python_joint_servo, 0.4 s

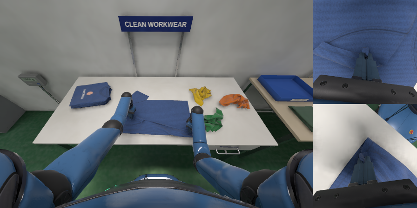R joints 7 14 80 -1 -104 -53, 482 -272 846, -17 1 -99, -70 71 13, 4. L joints 0 40 38 0 -90 -14, 605 219 851, -19 0 -98, 24 97 -4, 5. Torso joints 757. Base. Head 0 52. Camera 105 0 1676, 62 0 -79, 0 -100 0
right.servo_j([0.130, 0.247, 1.403, -0.016, -1.821, -0.919])
right.gripper.move(0.004)
left.servo_j([0.005, 0.705, 0.670, -0.002, -1.565, -0.250])
left.gripper.move(0.005)
torso.move(0.757)
base.move(0.000, 0.000, 0.000)
head.move(-0.001, 0.906)

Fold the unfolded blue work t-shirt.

right.servo_j([0.131, 0.246, 1.405, -0.017, -1.821, -0.919])
right.gripper.move(0.006)
left.servo_j([0.005, 0.691, 0.710, -0.002, -1.607, -0.250])
left.gripper.move(0.006)
